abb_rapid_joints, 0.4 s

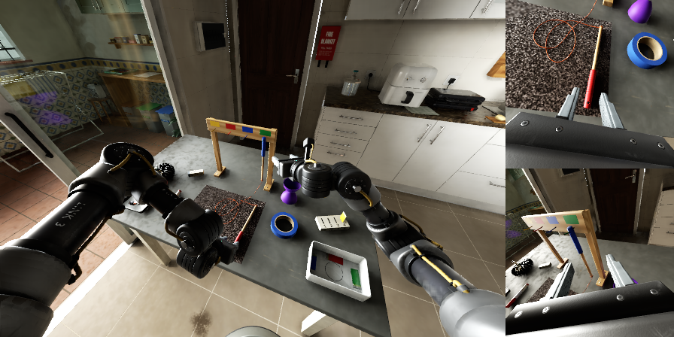R joints 46 24 -37 120 -51 -72 -89, 636 -120 283, 91 23 -35, 23 -97 -4, 60. L joints 86 10 -123 131 -67 -63 3, 427 78 64, 55 -27 -79, -43 -90 0, 37. Torso joints 759. Base. Camera 135 -1 662, 76 -1 -65, -1 -100 0
T_ROB_R: MoveAbsJ [46.3,24.4,-36.5,120.0,-50.5,-71.6,-89.2], vmax, fine, tool0;
T_ROB_R: g_MoveTo 60.4;
T_ROB_L: MoveAbsJ [85.9,10.0,-123.1,131.0,-67.4,-62.6,2.7], vmax, fine, tool0;
T_ROB_L: g_MoveTo 37.5;
Set_torso [759.2];
Set_base [0.0,0.0,0.0];

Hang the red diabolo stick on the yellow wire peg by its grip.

T_ROB_R: MoveAbsJ [46.3,24.8,-37.2,120.0,-49.0,-71.5,-90.0], vmax, fine, tool0;
T_ROB_L: MoveAbsJ [82.2,11.1,-122.4,126.3,-62.6,-63.8,-5.6], vmax, fine, tool0;
Set_torso [760.4];
Set_base [0.2,0.0,0.0];
